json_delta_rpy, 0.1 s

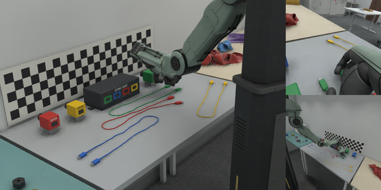R 717 -87 30, 37 -22 -90, -51 -86 0, 22, tips 22 27 129, 22 85 131, 8 52 90, -13 48 80. Base. Camera -908 787 744, 84 -38 -39, -43 -90 -3

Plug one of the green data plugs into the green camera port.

{"arm": {"position": {"x": 4.8, "y": -2.8, "z": -8.1}, "grip": 0.20}}
